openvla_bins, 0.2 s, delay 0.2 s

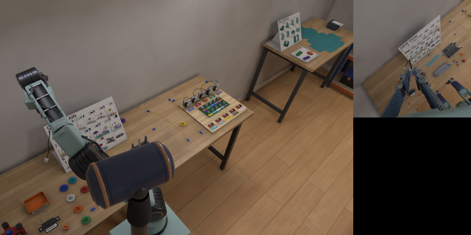R -545 -8 1163, -19 43 88, 95 -15 27, 16. Base. Camera 1384, 9 -70 -71

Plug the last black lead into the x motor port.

128 128 128 128 128 128 0 117 101 128
